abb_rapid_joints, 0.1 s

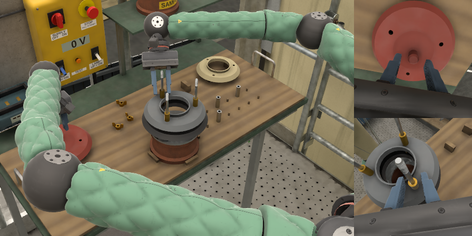R joints 92 18 -90 72 -41 93 -92, 803 95 208, -62 40 -68, 54 84 0, 31. L joints 104 41 -116 72 105 -78 27, 956 393 101, 0 0 -100, 0 100 0, 44. Torso joints 519. Base. Camera -57 746 1043, 58 -48 -66, -63 -78 1
T_ROB_R: MoveAbsJ [92.4,17.9,-90.3,72.0,-41.3,92.7,-91.6], vmax, fine, tool0;
T_ROB_R: g_MoveTo 30.6;
T_ROB_L: MoveAbsJ [104.0,41.5,-115.8,71.8,105.0,-77.5,26.6], vmax, fine, tool0;
T_ROB_L: g_MoveTo 43.8;
Set_torso [519.2];
Set_base [0.0,0.0,0.0];

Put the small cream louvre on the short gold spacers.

T_ROB_R: MoveAbsJ [92.4,17.9,-90.2,71.4,-41.3,93.2,-91.9], vmax, fine, tool0;
